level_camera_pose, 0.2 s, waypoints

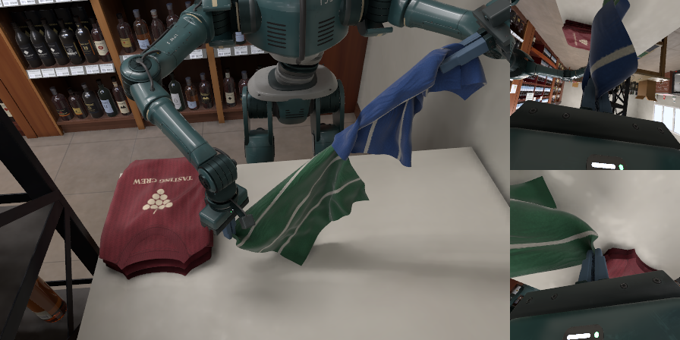R -106 755 499, 0 100 0, -61 0 -80, 3. L 304 371 573, -82 58 -4, 2 -3 -100, 3. Base. Camera 1678, -4 73 68, 100 6 0
R473689375500600500439500420003 L576593393418558496502497400003 B500500500

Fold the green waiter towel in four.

R473690375500600500440500420000 L577591394418557496502497400000
